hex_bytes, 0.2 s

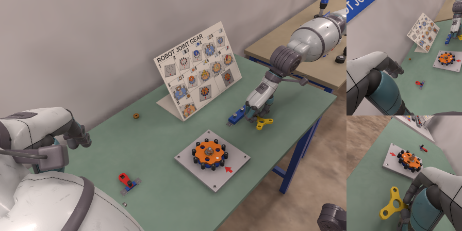R 267 770 734, 1 100 1, -88 1 -47, 0, tips 24 38 134, 27 73 136, 7 44 127. L -196 341 229, 0 100 0, 8 0 -100, 119, tips 21 14 152, 30 -130 154, 6 -130 154. Base. Camera 820, -7 70 71, 100 9 0

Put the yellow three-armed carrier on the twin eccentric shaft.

815AF07828007F673DFFF8008008008008008007FD80E809800800800800800800000800800800800800800800800800800800800
